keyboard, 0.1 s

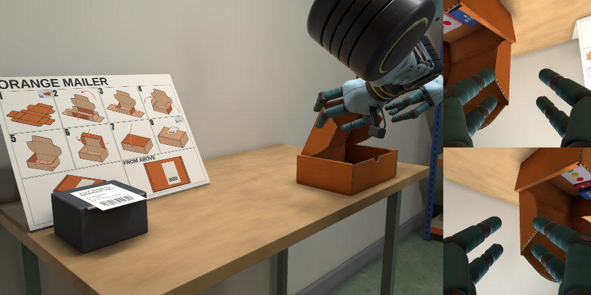R 443 107 1038, -80 50 33, -25 23 -94, 34, tips 18 -25 131, 19 25 131, -19 25 131, -19 -25 131. L 233 102 838, -37 49 79, -93 -18 -33, 47, tips 19 32 131, 19 -32 131, -19 -32 132, -19 32 131. Base. Camera 1057, 0 19 98, 100 1 0

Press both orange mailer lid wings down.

R> d2 f1 w11 k3 e3 l3 x7 L> a12 r8 w3 k4 q4 l4 x24 thumb 0 -3 0 index 0 2 0 middle 0 2 0 ring 0 -2 0
